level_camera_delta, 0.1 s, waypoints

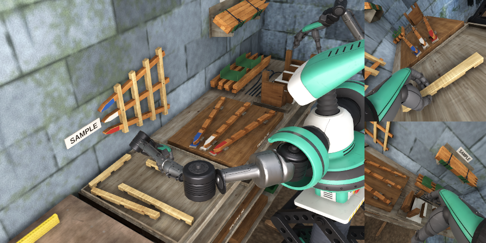R 517 614 1485, 0 100 0, -71 0 71, 96, tips 15 -12 123, 21 106 124, 4 106 125, -13 107 122, -28 104 102. L -129 934 1099, 0 100 0, -57 0 -82, 17, tips 15 -31 124, 24 -63 125, 6 -63 125, -10 -40 64, -21 -39 58. Base. Camera 959, -3 54 84, 100 6 0

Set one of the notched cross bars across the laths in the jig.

R500500501500500500500 L500471500499500500485t502480494i498510497m499510496r500500497l501500497 B500500500
